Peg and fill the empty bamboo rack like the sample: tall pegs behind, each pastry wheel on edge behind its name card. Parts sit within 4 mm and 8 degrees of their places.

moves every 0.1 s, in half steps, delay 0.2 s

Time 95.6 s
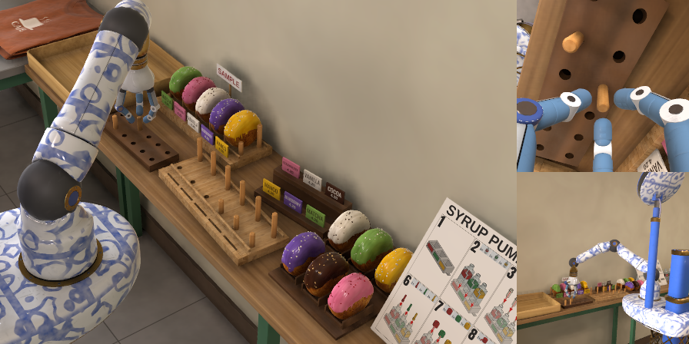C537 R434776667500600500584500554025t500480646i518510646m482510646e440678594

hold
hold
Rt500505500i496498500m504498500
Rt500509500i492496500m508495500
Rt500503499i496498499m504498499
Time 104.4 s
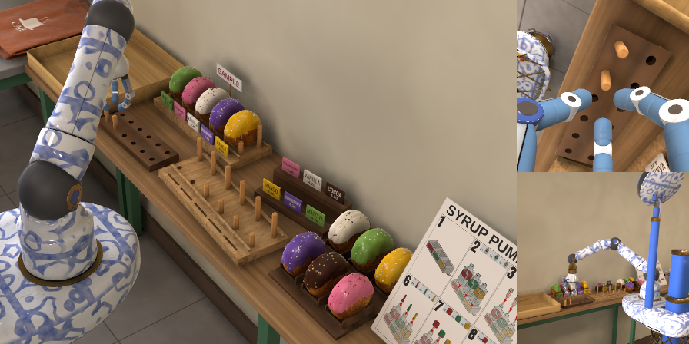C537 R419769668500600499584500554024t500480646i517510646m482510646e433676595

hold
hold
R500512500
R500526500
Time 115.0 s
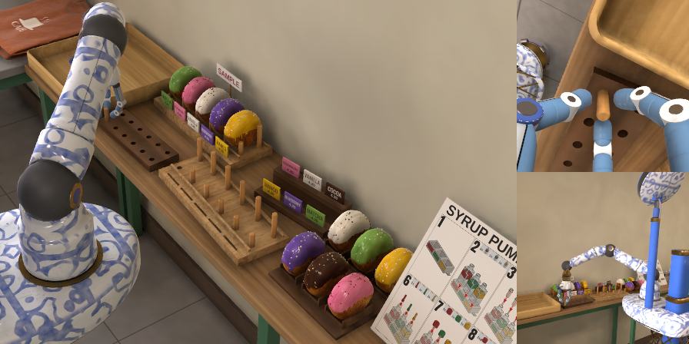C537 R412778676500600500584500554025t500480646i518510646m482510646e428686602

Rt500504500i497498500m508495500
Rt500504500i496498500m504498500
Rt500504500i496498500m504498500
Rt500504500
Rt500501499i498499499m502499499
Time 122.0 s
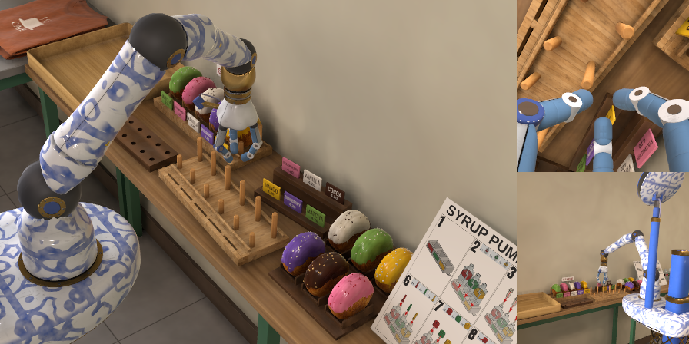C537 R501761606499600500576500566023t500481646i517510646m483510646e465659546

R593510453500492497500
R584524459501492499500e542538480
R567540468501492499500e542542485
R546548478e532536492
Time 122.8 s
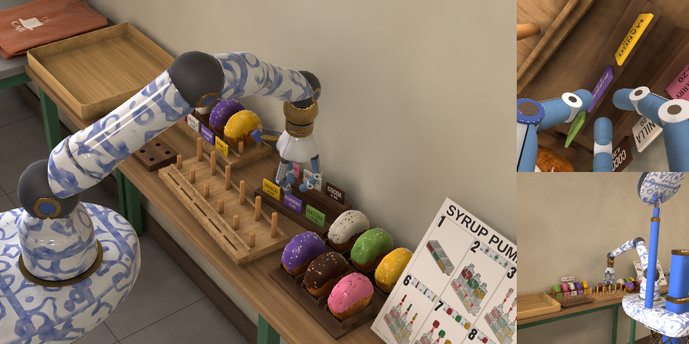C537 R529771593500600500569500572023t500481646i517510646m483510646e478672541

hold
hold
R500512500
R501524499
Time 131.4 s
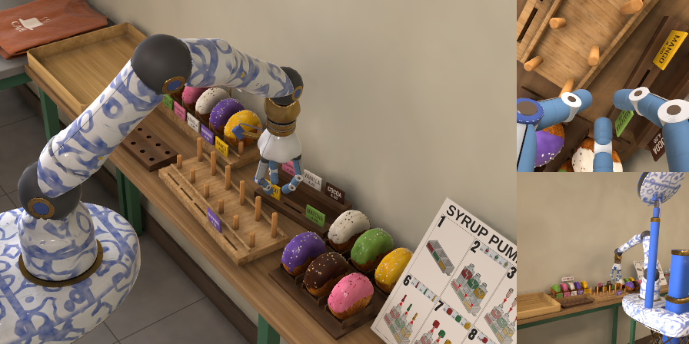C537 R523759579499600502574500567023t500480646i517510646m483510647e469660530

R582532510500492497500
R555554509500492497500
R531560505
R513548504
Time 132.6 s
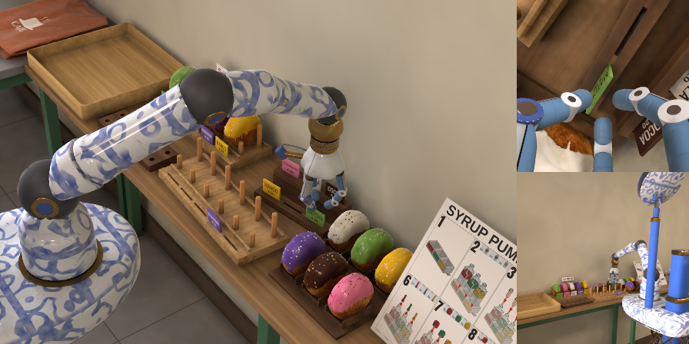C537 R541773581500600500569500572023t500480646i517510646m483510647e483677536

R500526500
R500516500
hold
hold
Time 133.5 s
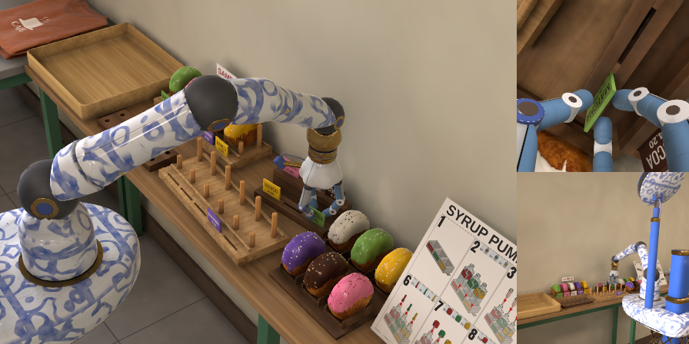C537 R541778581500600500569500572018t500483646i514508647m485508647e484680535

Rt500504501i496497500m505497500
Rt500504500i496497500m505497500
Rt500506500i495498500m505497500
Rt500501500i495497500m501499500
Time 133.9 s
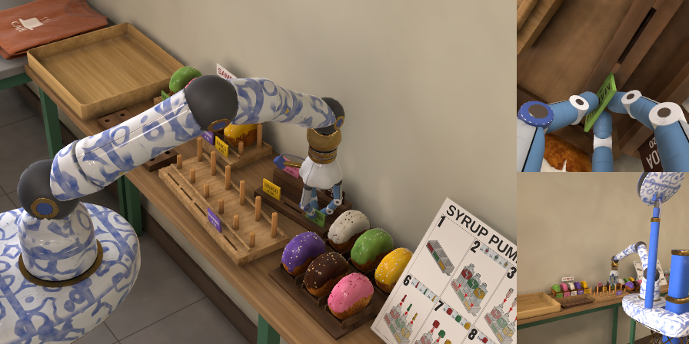C537 R541778581500600500569500572008t500487647i510506647m490505647e484680535

Ri495497499
Rt500504498i498498498m504497498
Rt500509496i495496496m509495495
Rt500510496i495496496m509494495
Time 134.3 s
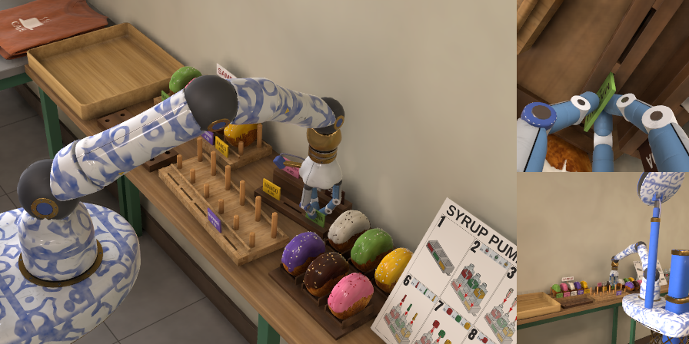C537 R541778581500600500569500572004t500487648i507505647m492505647e484680535

R500492500t500508496
R500476500t500507497i494495496
R497460500
R492446503m506494496
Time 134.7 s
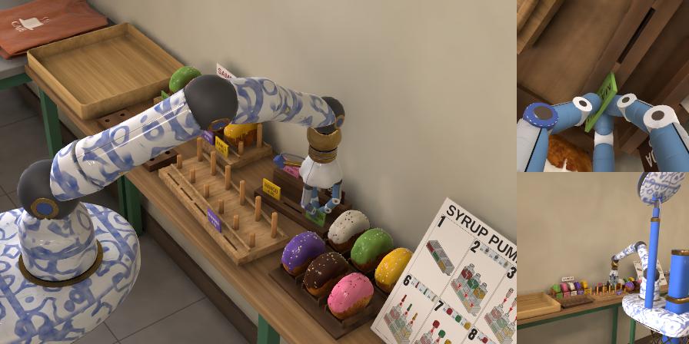C537 R541776581500600500569500572002t500489647i507505646m494505647e484679535

R473438510
R445434522500502500500
R421440532497506500500m508495495
R407452538497508500500
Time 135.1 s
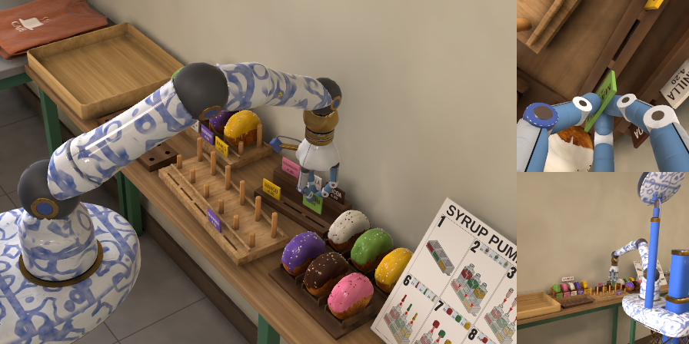C537 R535764583501600500570499572002t500489647i506505646m494505647e477670535

R402464541497508500500
R399474541497508500500e448454513
R396482544497508500500e451462516
R396490544497510500500e452468521
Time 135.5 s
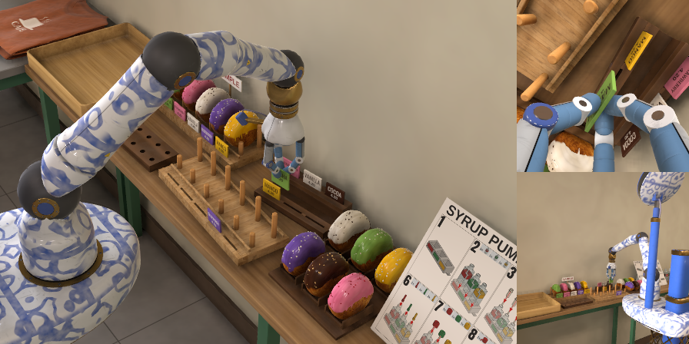C537 R515756592502600498574500568002t500489647i507505646m494505647e465658538

R396498544497510500500m507494496e455472523
R396502541497510500500e459478525
R396508541499508499500
R396514544499508499500
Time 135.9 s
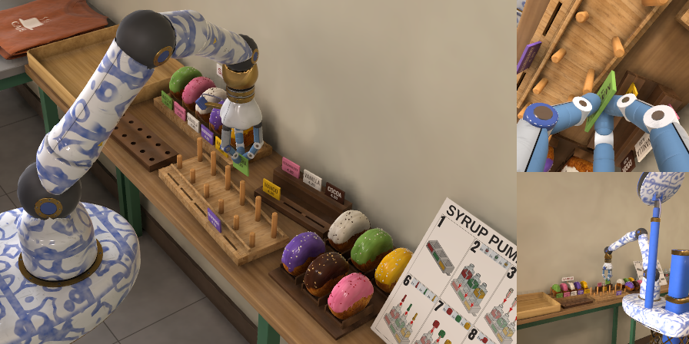C537 R493755601503600496578500562002t500489647i507505646m494505647e455652543

R397522543497508500500
R402530541497508500500
R410540538499508499500
R423550531499506499500
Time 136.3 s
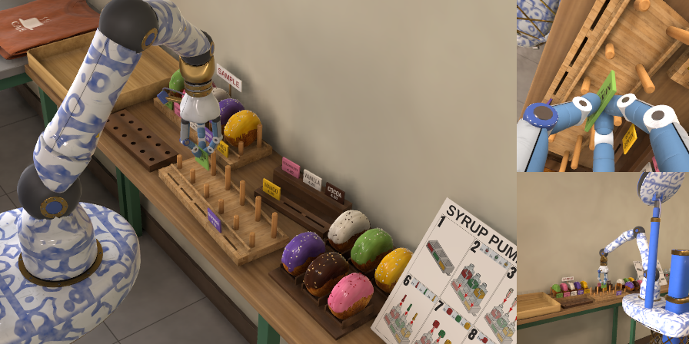C537 R472759610505600494582500557002t500489647i507505646m494505647e449650550

R445552522499504501500
R472544512
R490530504501502501500
hold
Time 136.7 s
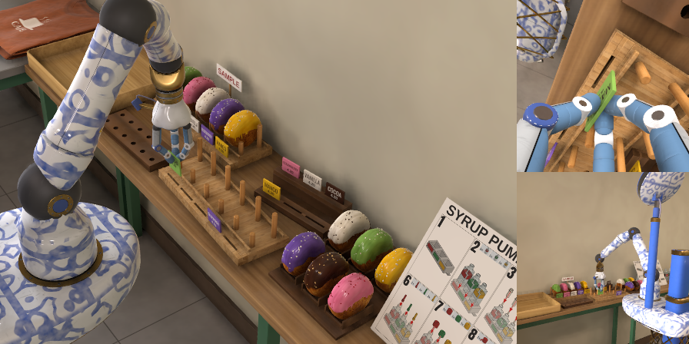C537 R460770615505600492584500555002t500489647i507505646m494505647e449654559

hold
hold
R500502500499500501500
R501506501494502503500
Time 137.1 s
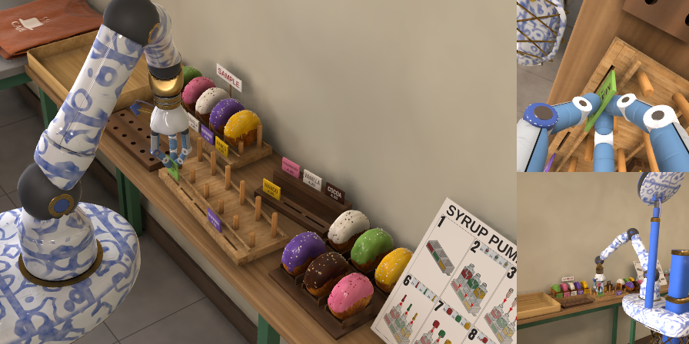C537 R460771615505600493584500554002t500489647i507505646m494505647e449654560

R501510501492502503500
R500512503e516514510
R499510501
R497506503
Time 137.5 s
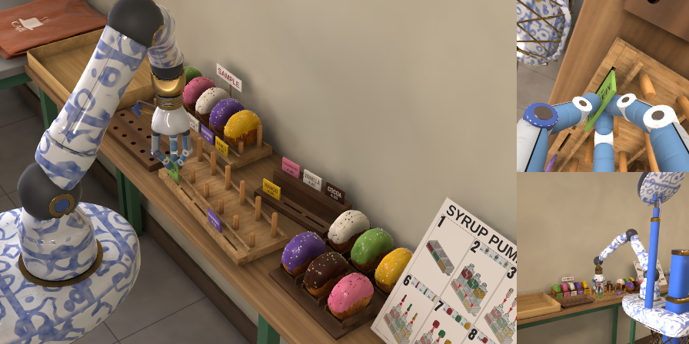C537 R460773615503599489585504553002t500489647i507505646m494505647e452657562

R496504504
R499504504
R500506500503500500500
R501508496509500503500
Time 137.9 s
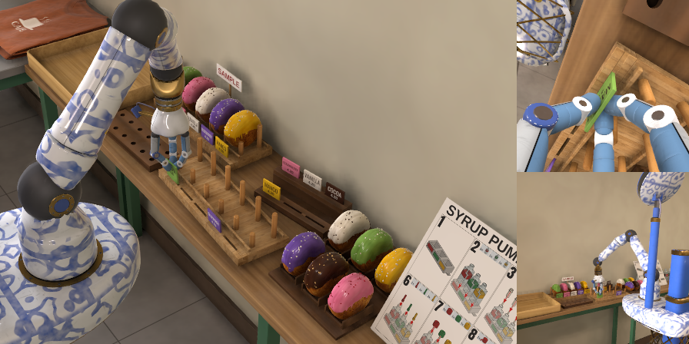C537 R459774616503599489585504553002t500489647i507505646m494505647e452658563

R501508493513500501500
R503508491516500501500
R500506492513500501500
hold
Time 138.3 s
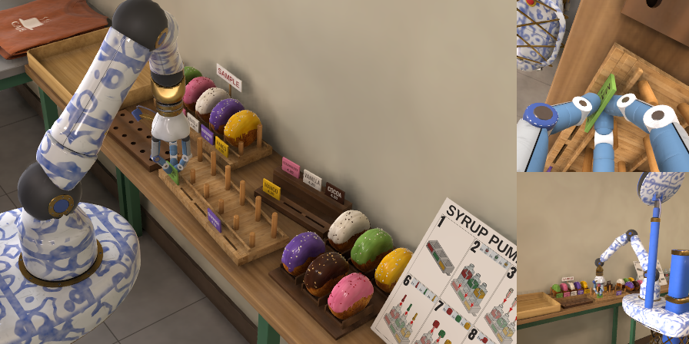C537 R460776615502600497585500553002t500489647i507505646m494505647e453656560

R501500499503500500500
hold
R500500500
Rt500505498i496497498m504496498
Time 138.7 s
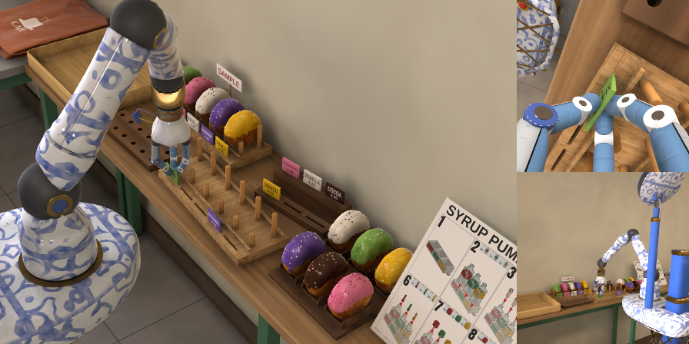C537 R460777615502600500585498553002t500489647i507505646m494505647e452656558

Rt500501500i499500500m501499500
Rt500499500i501500500m499500500
Rt500499500i501501500m499501500
Rt500498499i502501499m498501499
Rt500498499i503501499m497501499
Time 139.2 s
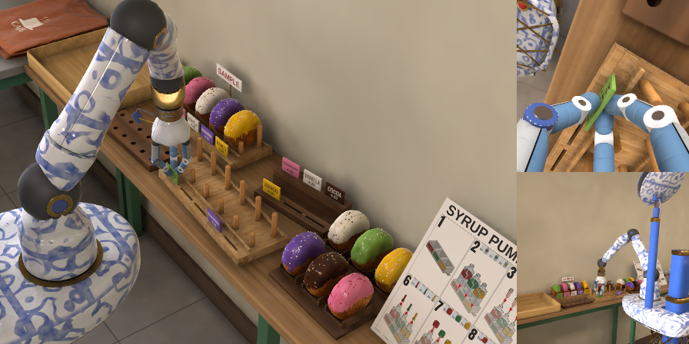C537 R460777615502600500585498553004t500487648i508505647m493505647e452656558

Rt500493499i507503500m492504499
Ri508504500m491504500
hold
Rt500499500
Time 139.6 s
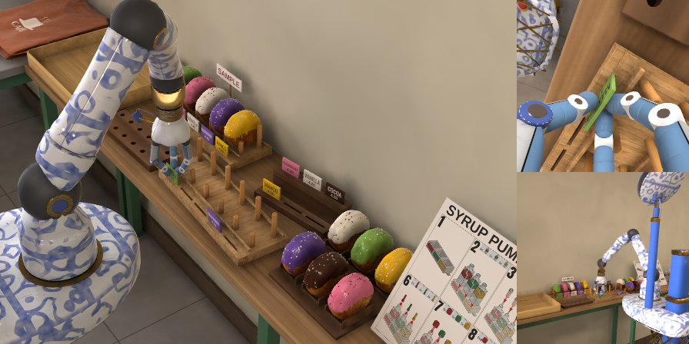C537 R460777615502600500585498553014t500483647i512507646m489508646e452656558

R500494500
R500478500
R501454499500498500500
R507426498500496500500
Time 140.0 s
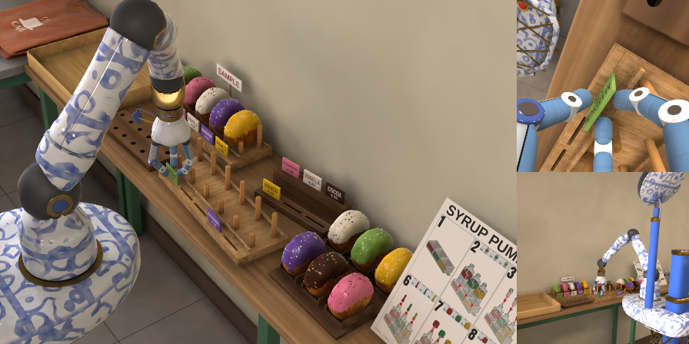C537 R460776615502600500585498553023t500480647i517510646m483510647e452655557

R525420500500494500500
R559442502499492501500
R592470503499490501500
R608490504499490501500
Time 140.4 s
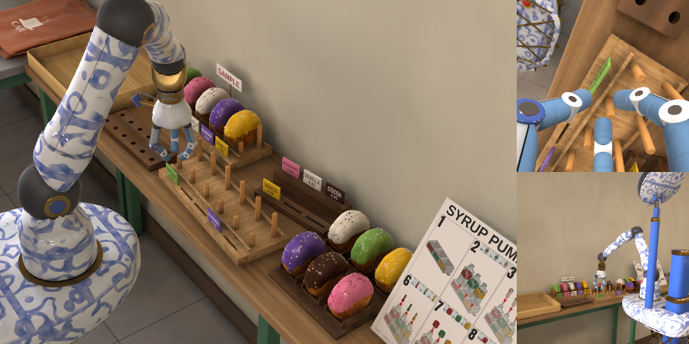C537 R463762615502600500583498556023t500480647i517510646m483510647e449650550

R610498501500490500500e561534495
R610500501500488500500
R613500501500488500500
R612500503501490499500
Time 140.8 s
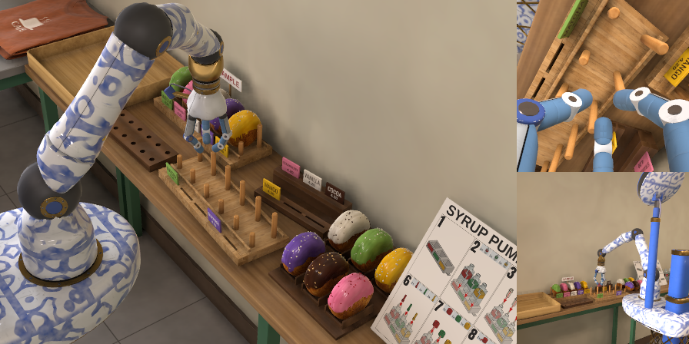C537 R485759615500600500578500562023t500480647i517510646m483510647e461657549

R610500501501490499500
R609500503500490500500
R606506503499490499500
R599514504500492497500
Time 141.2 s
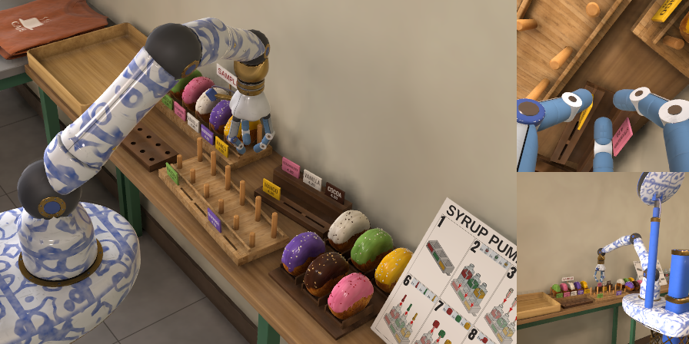C537 R509759615499600500573500568023t500480647i517510646m483510647e472668551

R578522503501494499500
R545528502
R520526500
hold
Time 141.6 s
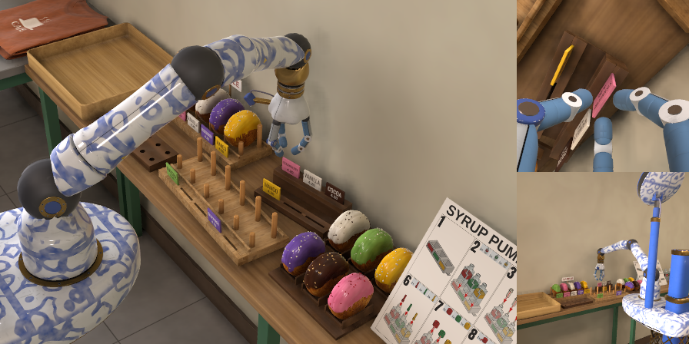C537 R527763616499600500569501572023t500480647i517510646m483510647e479679555

hold
R499500501
hold
hold
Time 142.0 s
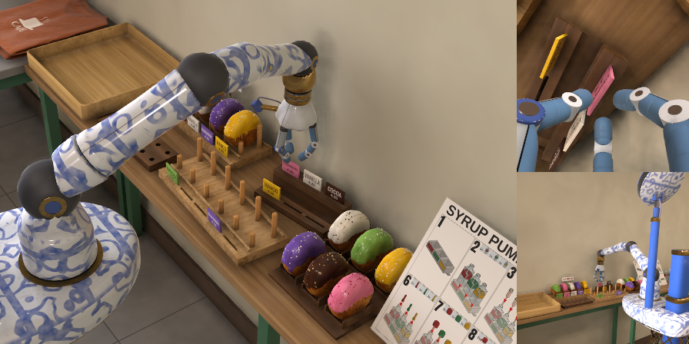C537 R529765616500600500569500572023t500480647i517510646m483510647e480680555

R500510500
R500522500
R500530500e508514497
R500528500e508514497
R501516499
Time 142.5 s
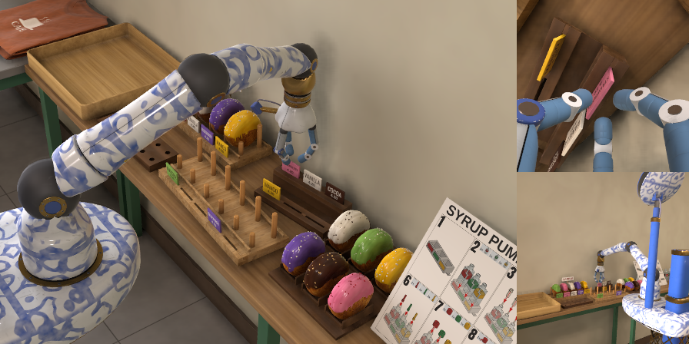C537 R529768616500600500569500572023t500480647i517510646m483510647e481682555

hold
hold
hold
Rt500506500i497498501m504497500
hold
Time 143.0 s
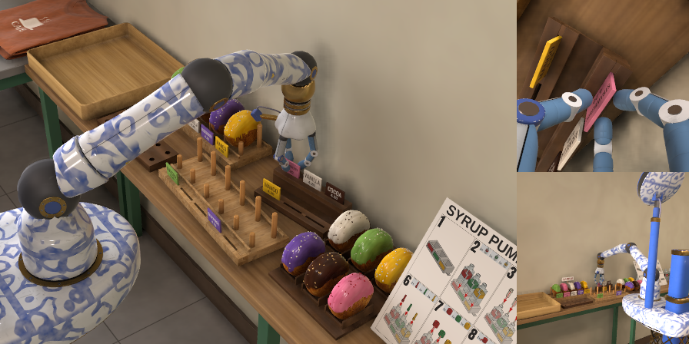C537 R529771616500600500569500572023t500480647i517510646m483510647e481683555

Rt500506500i496497500m504497500
Rt500506500i495497500m505497500
Rt500506500i495497500m505497500
Rt500506500i495497500m505497500
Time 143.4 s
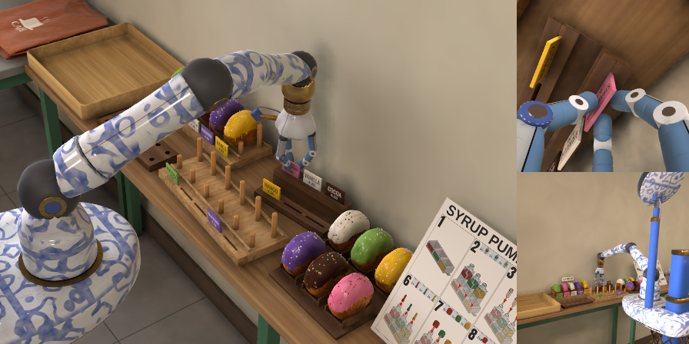C537 R529771616500600500569500572012t500488647i513507647m488507647e481683555

Rt500500499i495496499m500500499
Ri494496499
Ri494496499
Rt500507498i497497498m505496498
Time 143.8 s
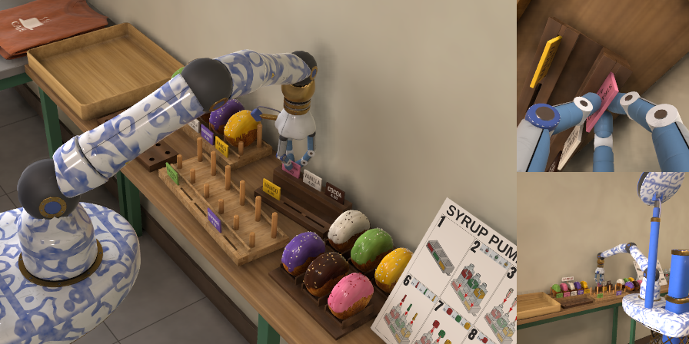C537 R529771616500600500569500572007t500488647i508506647m490507647e481683555

Rt500511496i495496495m509494496
Ri496496496m508495497
R500492500t500508497i494495496
R499476501
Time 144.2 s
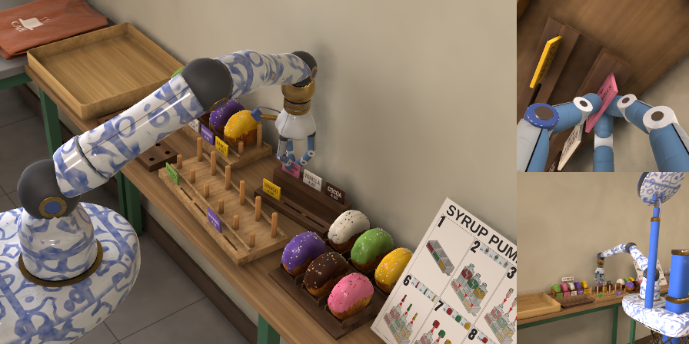C537 R529771615500600500569500572003t500490647i506506646m493506646e481683555

R497460500
R496446499
R476438493499502499500
R447432488499504499500
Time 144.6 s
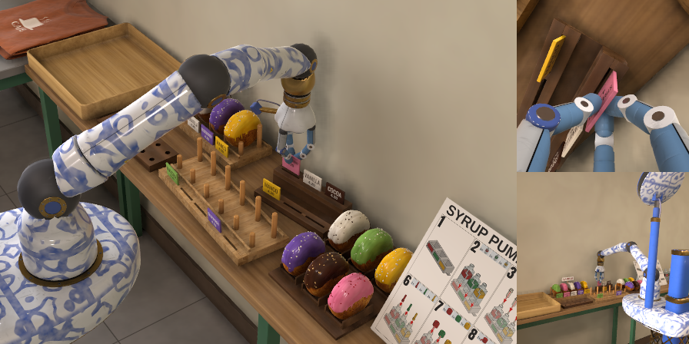C537 R528764616500600500569500572002t500490648i506506647m493506646e479679555

R421440481497508497500
R403462476496510499500
R394484475496512499500e443436470
R389500473496512499500
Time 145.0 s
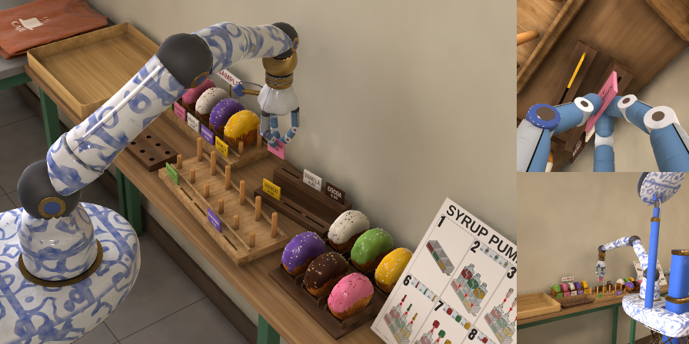C537 R514753612502600499573499569002t500490648i506506647m493506646e469664549

R389512473496512499500
R391520475496512499500
R394528475497512500500
R398538476497512500500
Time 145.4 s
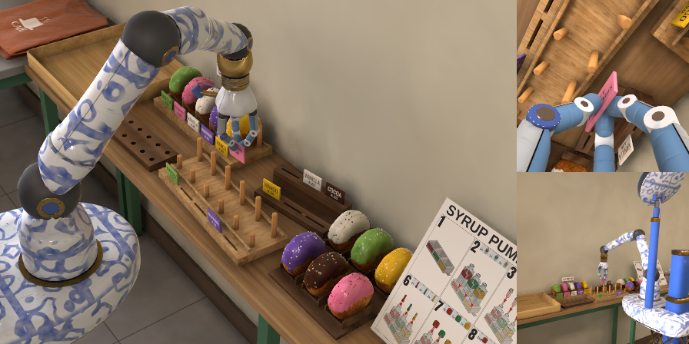C537 R491754607505600496578499562002t500490648i506506647m493506646e456653545

R409550479497512500500
R426560481496510499500
R449558487497506500500
R474548495
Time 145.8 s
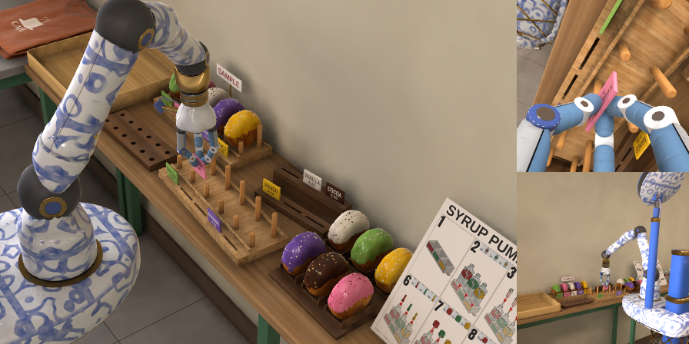C537 R472764602506600494583499555002t500490648i506506647m493506646e448649548

R491530497
hold
R500502500
hold
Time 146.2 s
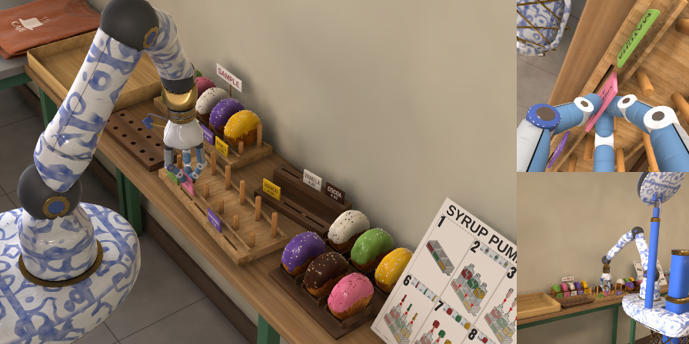C537 R468771601505600493584500555002t500490648i506506647m493506646e450651551

hold
R500502500496502501500
R499506501492502506500e524516510
R500510503490500507500
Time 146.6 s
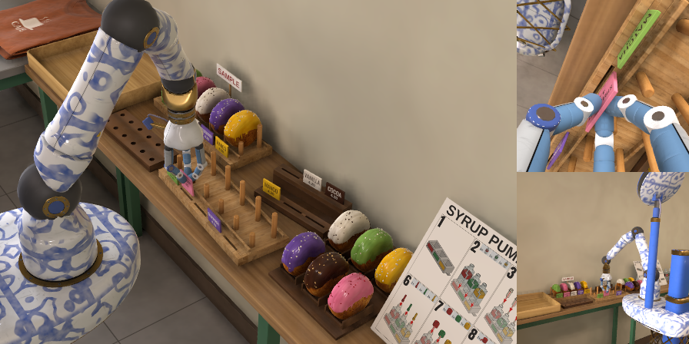C537 R468772601505600492584500554002t500490648i506506647m493506646e451652551

R500512500493500504500
R499510501
R496506504
R497504506
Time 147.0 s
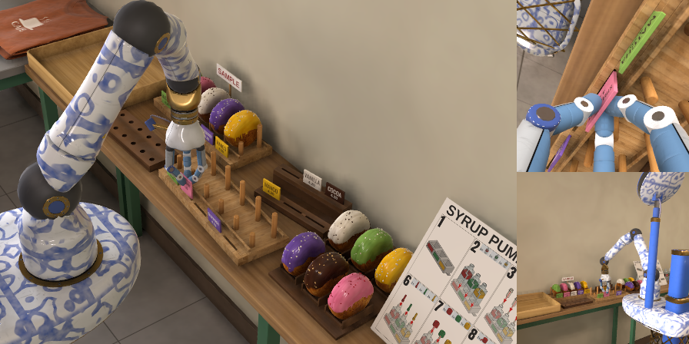C537 R468774602501599487584506554002t500490648i506506647m493506646e455655553

R497504503
R500506500503500500500
R501508496507500501500
R501508493513500501500
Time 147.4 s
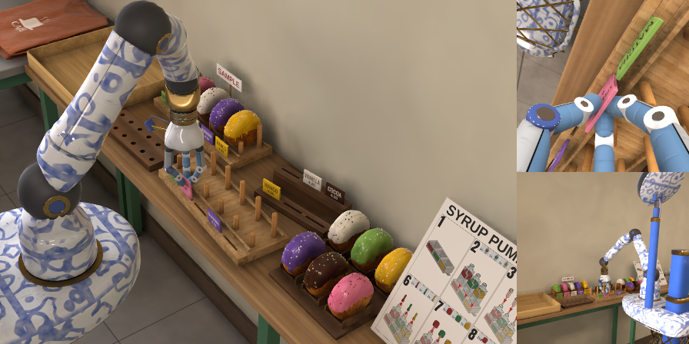C537 R468775602502599488584505554002t500490648i506506647m493506646e455655554

R503508491516500501500
R501506493513500501500
R501504496508500500500
hold
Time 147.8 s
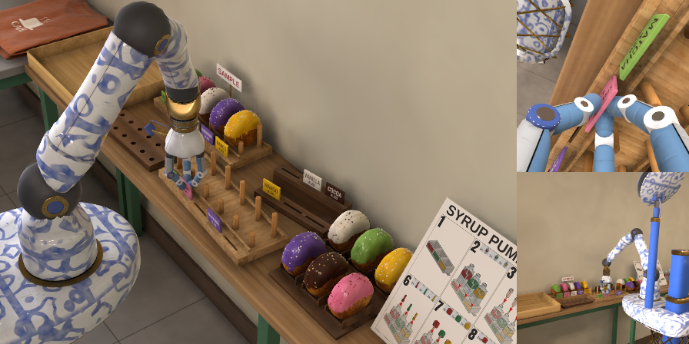C537 R468777601501600497584501554002t500490648i506506647m493506646e455654550

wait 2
Rt500505498i497497498m503497498
Rt500501500i499499500m501499500
Rt500499500i501500500m499500500
Rt500498500i501501500m498501500
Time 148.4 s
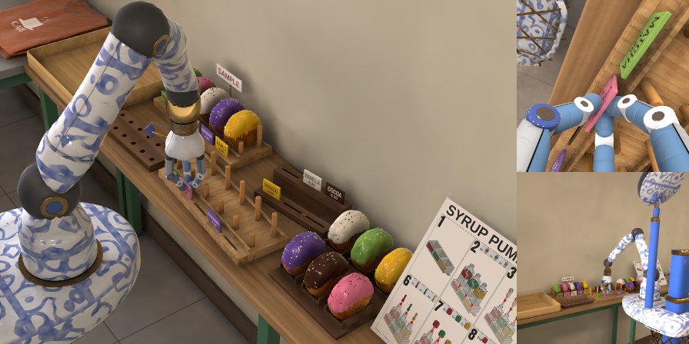C537 R468777601501600498584500554003t500490648i506506647m493506646e455653550

Ri502501500m498501500
Rt500498500i503501500m497501500
Rt500493499i507503500m493503500
Rt500491499i509504500m491504500
Rt500493499i508503500m493503500
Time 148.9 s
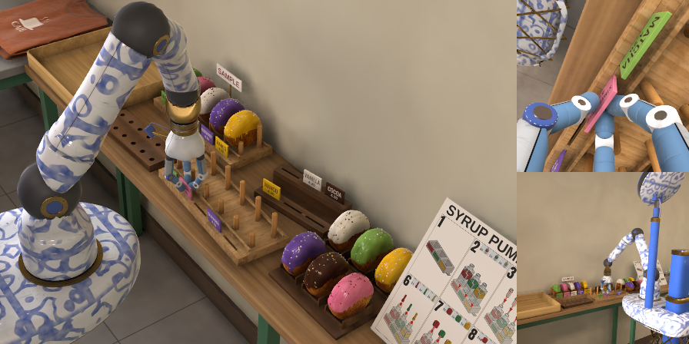C537 R468777601501600498584500554009t500487648i509507647m490507646e455654550

hold
Rt500500499
Ri501500500
R500494500
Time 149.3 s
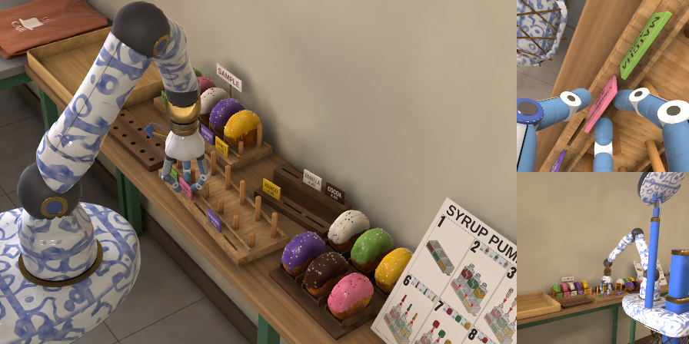C537 R468777601501600498584500554025t500479647i517511647m482511646e455653550

R500480500
R501458499
R506432500
R520416500500498500500
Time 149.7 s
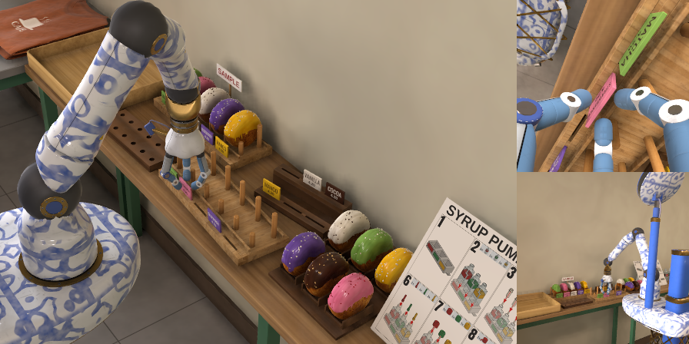C537 R468773601501600498584500554025t500480646i518511647m482511646e452651548

R545420502504496496500
R569438503508494491500
R589466503511492489500
R600488503510490487500
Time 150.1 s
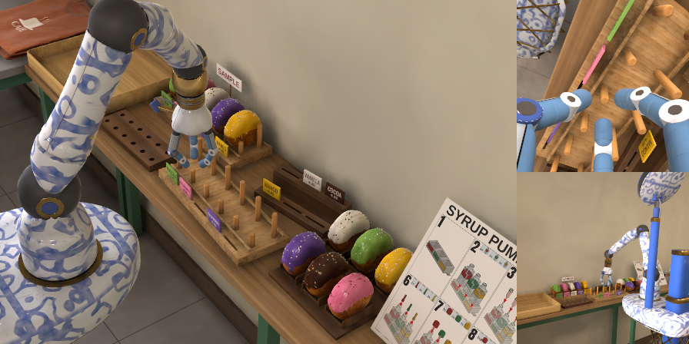C537 R477757602504600502583496556025t500480646i518511647m482511646e446647541

R605500501511490486500e541518484
R605500501512490484500
R605500501515490484500
R605500504514490483500
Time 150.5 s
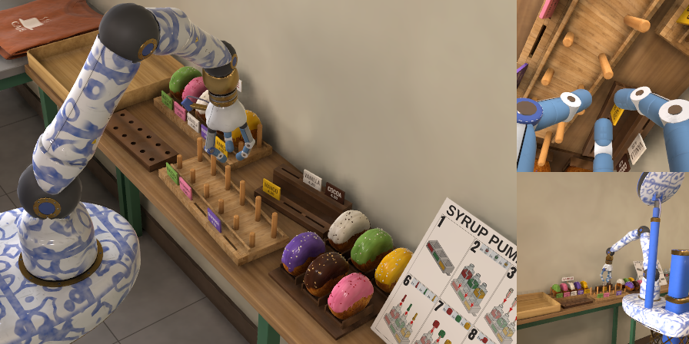C537 R498755602513599510577484561025t500480646i518511647m482511646e454650537

R605502504512490484500
R605502501512490484500
R605502501514490486500
R600508503514492486500
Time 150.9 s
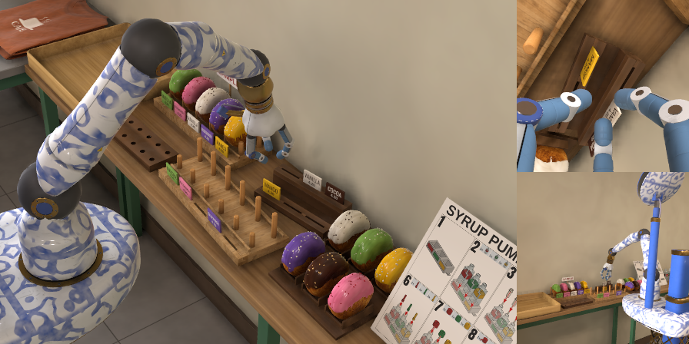C537 R520756603521595521570470565025t500480646i518511647m482511646e463656535

R583526503511492486500
R562538502508494489500
R533538501
R511530500503500497500
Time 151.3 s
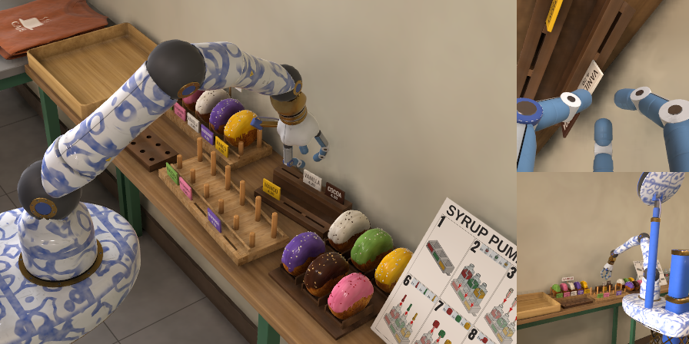C537 R538760603528592529564460566025t500480646i518511647m482511646e472664533

R501516501
hold
hold
hold
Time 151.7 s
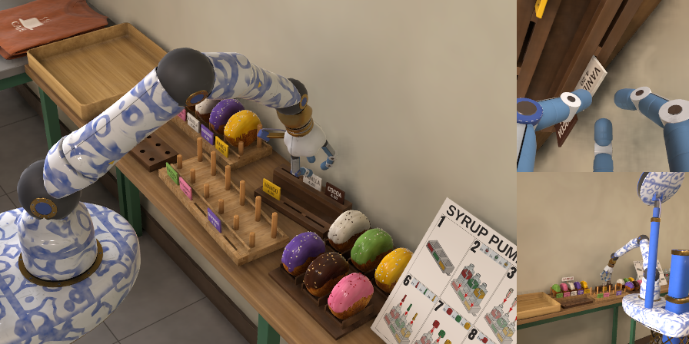C537 R540764603529591530563458565025t500480646i518511647m482511646e474666534

R500514500
R501530501e514516503
R500538503
R500536500
R500522500
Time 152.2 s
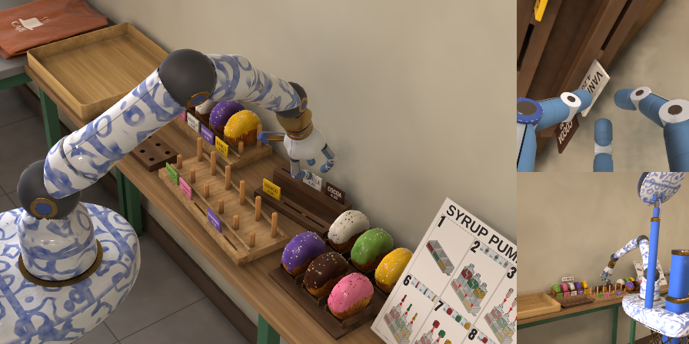C537 R540768604529591530563458565025t500480646i518511647m482511646e476668534

R500508500
hold
hold
Rt500502501i497498500m501499501
